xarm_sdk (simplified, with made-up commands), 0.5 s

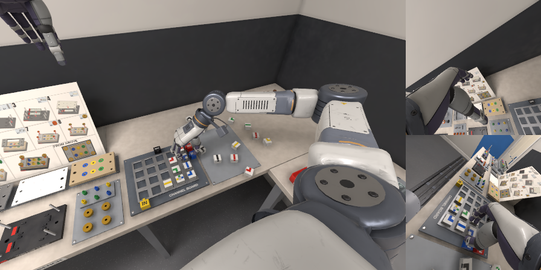R 452 -237 937, 0 0 -100, 30 95 0, 39, tips 15 20 125, 23 73 125, 7 73 125, -9 40 61, -21 39 56. L 624 -30 1295, 0 0 -100, -100 0 0, 96, tips 15 12 123, 21 -106 124, 4 -106 125, -13 -107 122, -28 -104 102. Base. Camera 114 -49 1429, 56 -42 -71, -61 -79 0
right.set_servo_cartesian([452.1, -236.8, 937.0, 179.8, 0.1, 162.3])
right.set_gripper_position(342)
right.move_thumb(14.9, 19.5, 124.7)
right.move_index(23.5, 73.0, 125.5)
right.move_middle(6.7, 73.3, 125.2)
right.move_ring(-9.5, 40.3, 61.3)
right.move_little(-21.3, 38.7, 56.0)
left.set_servo_cartesian([624.3, -29.9, 1294.6, 180.0, -0.1, -90.0])
left.set_gripper_position(850)
left.move_thumb(15.1, 12.0, 123.1)
left.move_index(21.1, -105.7, 124.2)
left.move_middle(4.0, -106.2, 125.3)
left.move_ring(-12.5, -106.9, 121.5)
left.move_little(-28.1, -104.4, 102.2)
base.move(0.0, 0.0, 0.0)

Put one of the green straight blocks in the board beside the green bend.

right.set_servo_cartesian([455.4, -370.5, 936.9, 180.2, 0.0, 153.9])
right.set_gripper_position(333)
right.move_thumb(15.0, 20.1, 124.7)
right.move_index(23.4, 72.7, 125.4)
right.move_ring(-10.4, 40.6, 64.6)
right.move_little(-21.1, 38.6, 59.7)
left.set_servo_cartesian([624.3, -30.3, 1294.6, 180.0, 0.0, -90.0])
base.move(0.0, 0.1, 0.0)
